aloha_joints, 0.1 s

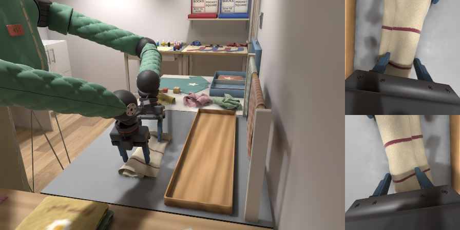R joints 89 62 -116 115 -98 52 -31, 664 -305 26, 8 24 -97, 99 -10 6, 65. L joints 68 19 -89 100 -112 72 -15, 679 -158 26, 3 -25 -97, -99 10 -6, 65. Torso joints 716. Base. Camera 875 -1063 494, -11 92 -38, 99 12 -1
[1.191, 0.335, -1.562, 1.752, -1.948, 1.262, -0.254, 0.59, 1.556, 1.084, -2.027, 2.008, -1.715, 0.908, -0.540, 0.59, 0.716, 0.000, 0.000, 0.000]

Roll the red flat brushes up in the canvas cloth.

[1.186, 0.338, -1.564, 1.753, -1.960, 1.252, -0.252, 0.59, 1.551, 1.081, -2.029, 2.010, -1.737, 0.904, -0.528, 0.59, 0.716, 0.000, 0.000, 0.000]
